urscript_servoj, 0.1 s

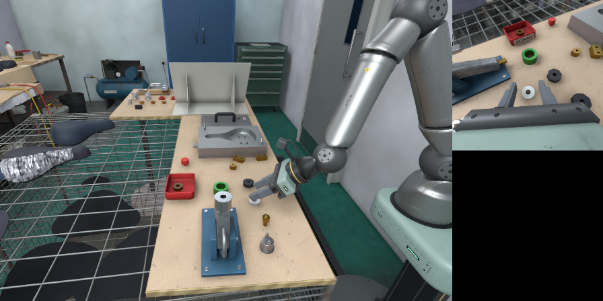R joints 34 24 41 138 -128 40 -38, 531 -49 46, 69 -29 -66, -39 -92 0, 46. Torso joints 477. Base. Camera 671 506 494, -8 -87 -49, -100 8 2
servoj([0.5918, 0.4155, 0.7117, 2.4007, -2.2272, 0.6942, -0.6719])
rq_move(149)
set_torso([0.477])
set_base([0.000, 0.000, 0.0000])

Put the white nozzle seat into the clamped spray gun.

servoj([0.5785, 0.4886, 0.7006, 2.4047, -2.2879, 0.7600, -0.6282])
